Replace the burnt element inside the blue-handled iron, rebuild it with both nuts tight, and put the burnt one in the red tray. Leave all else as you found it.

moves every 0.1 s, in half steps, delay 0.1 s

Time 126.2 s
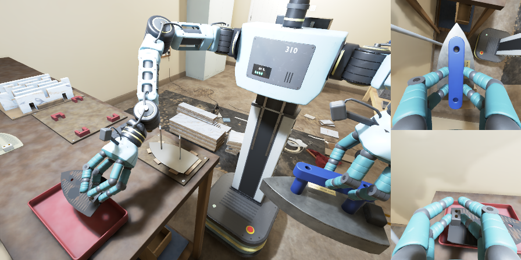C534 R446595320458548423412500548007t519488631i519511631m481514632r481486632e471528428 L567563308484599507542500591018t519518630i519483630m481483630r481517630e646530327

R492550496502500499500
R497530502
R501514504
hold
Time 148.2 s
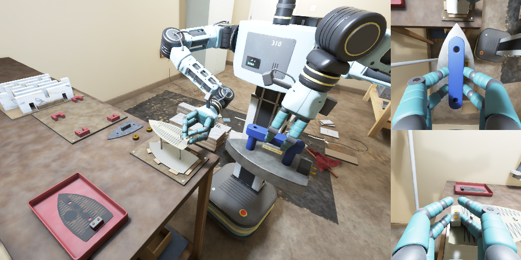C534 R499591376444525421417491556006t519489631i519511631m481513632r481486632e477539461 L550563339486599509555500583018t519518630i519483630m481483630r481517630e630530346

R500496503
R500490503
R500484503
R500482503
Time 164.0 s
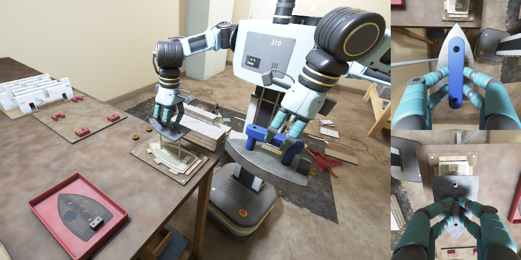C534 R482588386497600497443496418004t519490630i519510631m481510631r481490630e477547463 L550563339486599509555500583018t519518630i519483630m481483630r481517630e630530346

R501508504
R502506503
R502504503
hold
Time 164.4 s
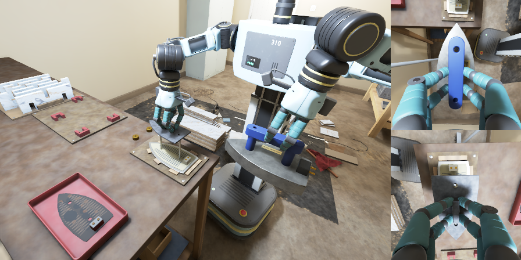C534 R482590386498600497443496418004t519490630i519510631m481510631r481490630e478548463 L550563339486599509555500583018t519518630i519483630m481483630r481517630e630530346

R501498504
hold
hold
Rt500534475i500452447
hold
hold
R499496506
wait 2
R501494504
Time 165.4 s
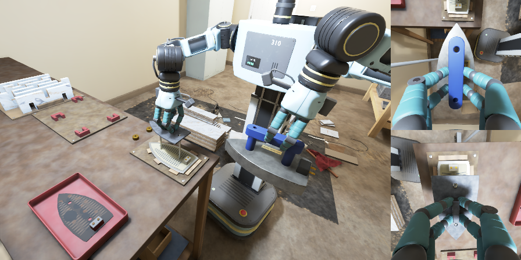C534 R482590386498600497443496418004t519490630i519510631m481510631r481490630e477548464 L550563338486599509555500583018t519518630i519483630m481483630r481517630e630530346

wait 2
R501498504
R500502503
R500506503
R500508503
R501508504e500500500
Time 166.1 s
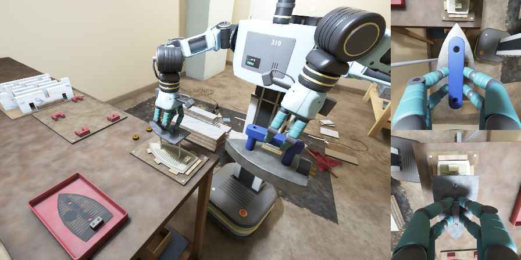C534 R482591386498600497443496418004t519490630i519510631m481510631r481490630e478548464 L550563339486599509555500583018t519518630i519483630m481483630r481517630e630530346

R501508504e498496501
hold
hold
hold
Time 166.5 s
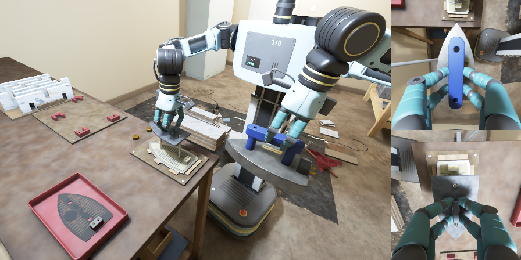C534 R482592386497600497443496418004t519490630i519510631m481510631r481490630e477548464 L550563339486599509555500583018t519518630i519483630m481483630r481517630e630530346

R500500503
R500496503
R501490504
R501484504
R501480504
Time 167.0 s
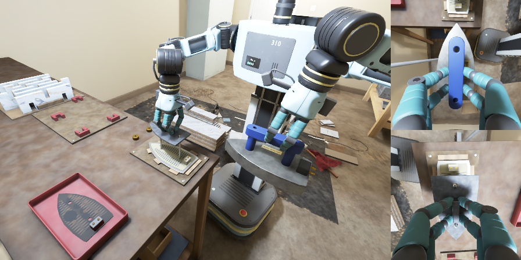C534 R482592386498600497443496418004t519490630i519510631m481510631r481490630e477548464 L550563338486599509555500583018t519518630i519483630m481483630r481517630e630530346

R501482504t500534476i500452446m500453448
R501486504
hold
hold
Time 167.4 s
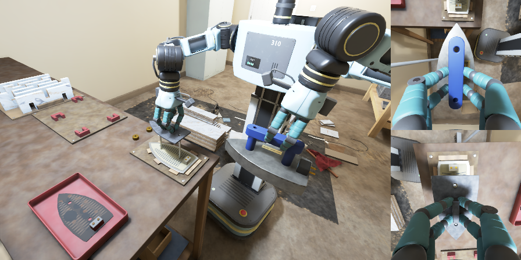C534 R482590386498600497443496418004t519490630i519510631m481510631r481490630e477547464 L550563339486599509555500583018t519518630i519483630m481483630r481517630e630530346

hold
R501498502
R503502500
R503506500
R503508500
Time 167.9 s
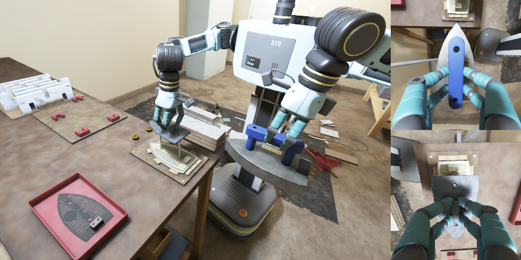C534 R482590386498600497443496418004t519490630i519510631m481510631r481490630e477547463 L550563339486599509555500583018t519518630i519483630m481483630r481517630e630530346

R501508502
R501508504
R501506504
R501504504
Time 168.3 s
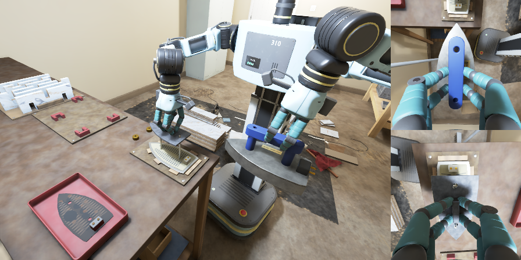C534 R482592386498600497443496418004t519490630i519510631m481510631r481490630e478548463 L550563339486599509555500583018t519518630i519483630m481483630r481517630e630530346

hold
hold
hold
R501500502
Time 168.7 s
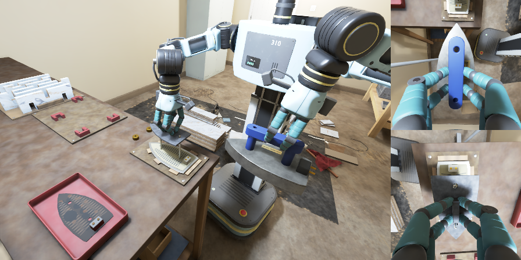C534 R482593386498600497443496418004t519490630i519510631m481510631r481490630e477548464 L550563339486599509555500583018t519518630i519483630m481483630r481517630e630530346

R501496502t501533477r499547451
R502488503
R501484504
R501480504
R501480504
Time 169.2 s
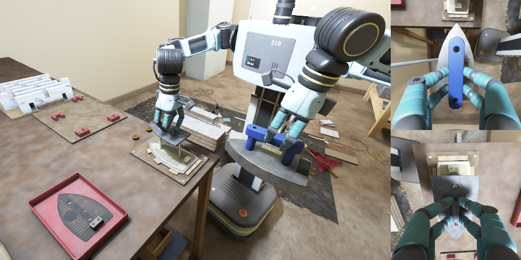C534 R482592386498600497443496418004t519490630i519510631m481510631r481490630e477548463 L550563339486599509555500583018t519518630i519483630m481483630r481517630e630530346

hold
hold
hold
hold
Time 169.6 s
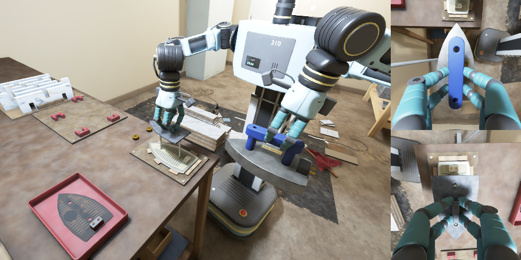C534 R482590386498600497443496418004t519490630i519510631m481510631r481490630e477547463 L550563338486599509555500583018t519518630i519483630m481483630r481517630e630530346

R498498504
R496502505
R496506505
R498508504
R500508503
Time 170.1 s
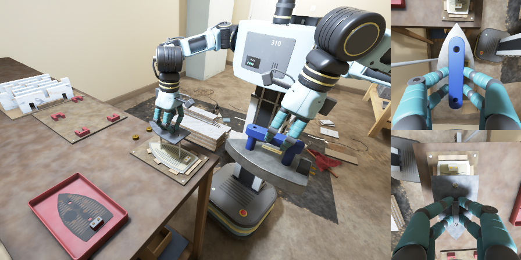C534 R482591386498600497443496418004t519490630i519510631m481510631r481490630e477547463 L550563339486599509555500583018t519518630i519483630m481483630r481517630e630530346

R500508503
R500508503
hold
R500506503
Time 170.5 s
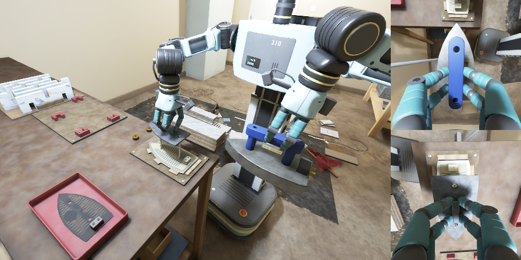C534 R482592386498600497443496418004t519490630i519510631m481510631r481490630e477548464 L550563339486599509555500583018t519518630i519483630m481483630r481517630e630530346

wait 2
R500502503
R500498503
R500492503
R501486504
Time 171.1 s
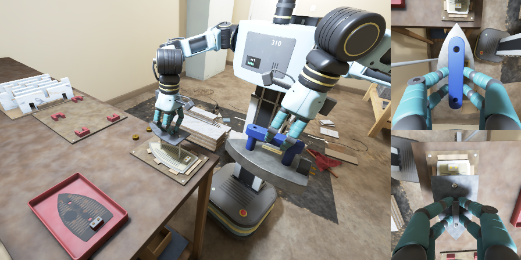C534 R482592386498600497443496418004t519490630i519510631m481510631r481490630e478548463 L550563339486599509555500583018t519518630i519483630m481483630r481517630e630530346

R501482504
R501480504
hold
hold
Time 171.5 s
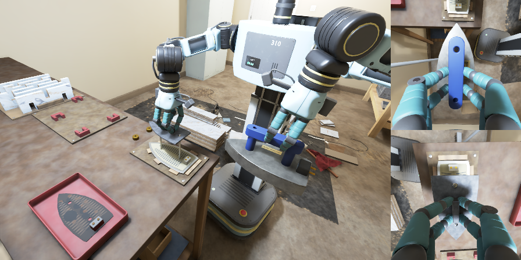C534 R482590386498600497443496418004t519490630i519510631m481510631r481490630e477548463 L550563338486599509555500583018t519518630i519483630m481483630r481517630e630530346

Rt499533478i500453445
hold
hold
R500498503500502500500
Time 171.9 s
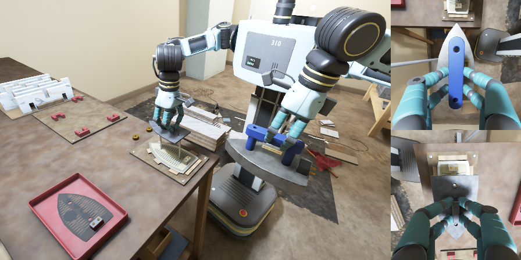C534 R482590386498600497443496418004t518489630i519510631m481510631r481490630e477547463 L550563338486599509555500583018t519518630i519483630m481483630r481517630e630530346

R498502501
R498506501
R500508503
R500508503
R500508503
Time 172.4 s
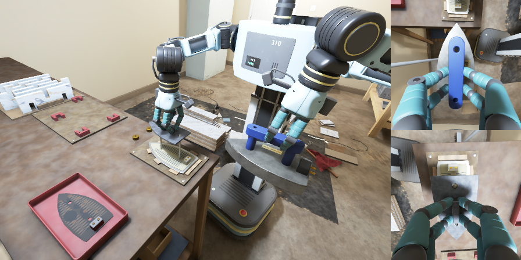C534 R482591386498600497442497419004t518489630i519510631m481510631r481490630e478548463 L550563339486599509555500583018t519518630i519483630m481483630r481517630e630530346

R500508503
R500506503
hold
hold
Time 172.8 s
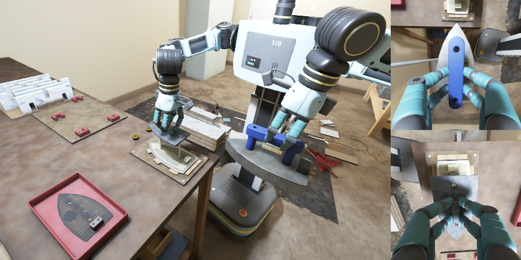C534 R482592386498600497442496419004t518489630i519510631m481510631r481490630e478548463 L550563339486599509555500583018t519518630i519483630m481483630r481517630e630530346

hold
R500502503
R500498503
R500492503
R500484503
R500482503
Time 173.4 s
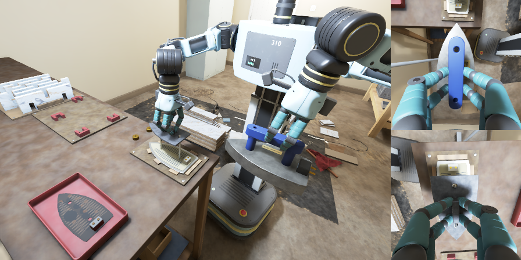C534 R482592386498600497442497419004t518489630i519510631m481510631r481490630e478548463 L550563339486599509555500583018t519518630i519483630m481483630r481517630e630530346

R500480503
hold
hold
hold
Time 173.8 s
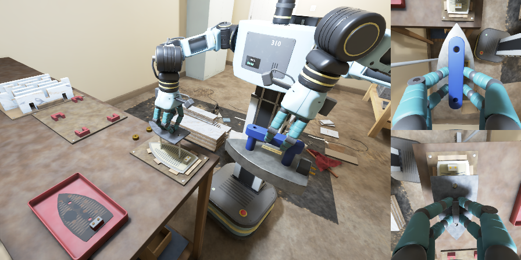C534 R481590386498600497442497419004t518489630i519510631m481510631r481490630e478548463 L550563338486599509555500583018t519518630i519483630m481483630r481517630e630530346

hold
hold
R500500503500502500500
R501502504500504500500
R501506504
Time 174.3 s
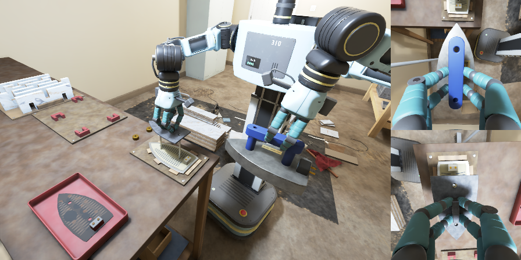C534 R482590386498600498442497419004t518489630i519510631m481510631r481490630e478547463 L550563339486599509555500583018t519518630i519483630m481483630r481517630e630530346

R501508504
R501510504
R501510504
R501508504t501533479m499453448r499547451
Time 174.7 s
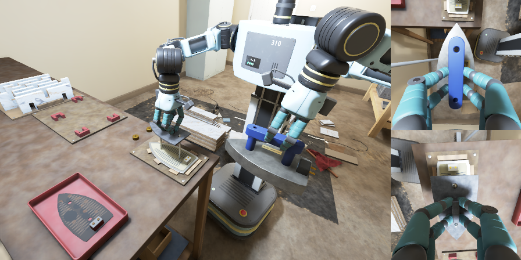C534 R482592386498600498441497419004t518489630i519510631m481510631r481490630e478548463 L550563339486599509555500583018t519518630i519483630m481483630r481517630e630530346

hold
R500506503
hold
hold
R500502503
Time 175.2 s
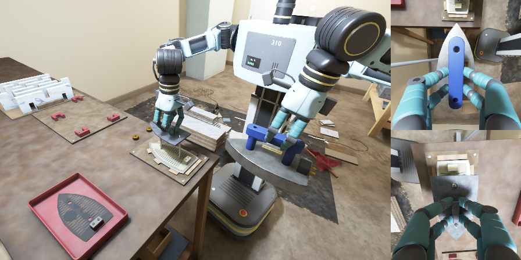C534 R482592386498600497441497420004t519489630i519510631m481510631r481490630e478549463 L550563339486599509555500583018t519518630i519483630m481483630r481517630e630530346

R500498503
R500492503
R500486503
R501482504
R502480503
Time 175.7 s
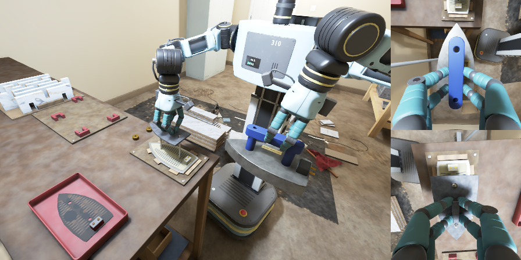C534 R482592386498600498441497419004t519489630i519510630m481510631r481490630e478549463 L550563338486599509555500583018t519518630i519483630m481483630r481517630e630530346

hold
hold
hold
hold
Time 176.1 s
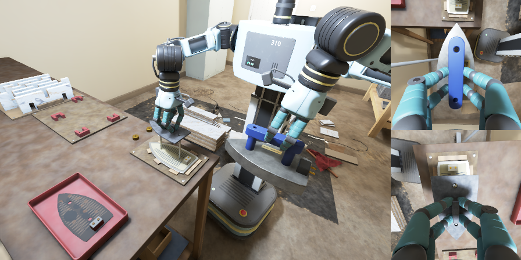C534 R482590386498600498441497419004t519489630i519510630m481510631r481490630e478548463 L550563339486599509555500583018t519518630i519483630m481483630r481517630e630530346

R501498502
R503502500500500500500
R503506500
R501506502
R500508503
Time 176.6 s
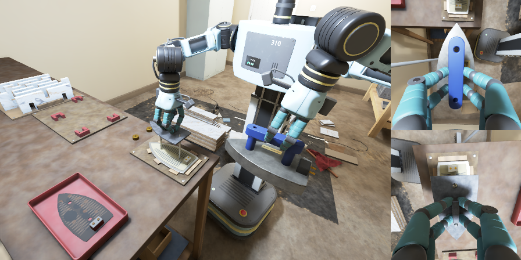C534 R482591386498600498441497419004t519489630i519510630m481510631r481490630e478548463 L550563339486599509555500583018t519518630i519483630m481483630r481517630e630530346

R500508503500500500500
R500506503
R501504502
hold
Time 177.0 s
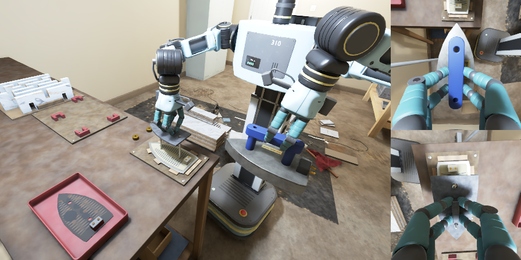C534 R482592386499600498441497419004t519489630i519509630m481510631r481490630e478549463 L550563339486599509555500583018t519518630i519483630m481483630r481517630e630530346

hold
hold
R500498503
R500494503
R500488503
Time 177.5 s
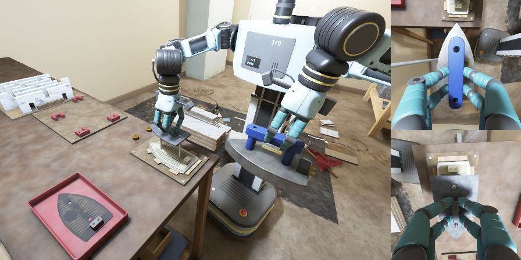C534 R482592386499600498441497419004t519489630i519509630m481510631r481490630e478549463 L550563339486599509555500583018t519518630i519483630m481483630r481517630e630530346

R500484503
R500480503
R501480504
hold
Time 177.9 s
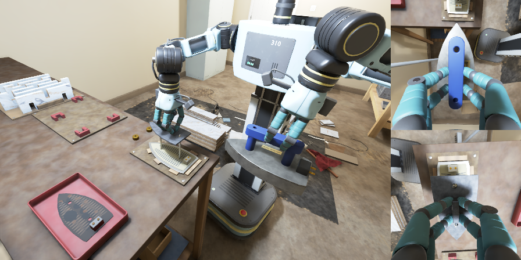C534 R482591386498600498441498419004t519489630i519509630m481510631r481490630e478548463 L550563339486599509555500583018t519518630i519483630m481483630r481517630e630530346

hold
R501494502
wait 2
R498498504
R495502506500502500500
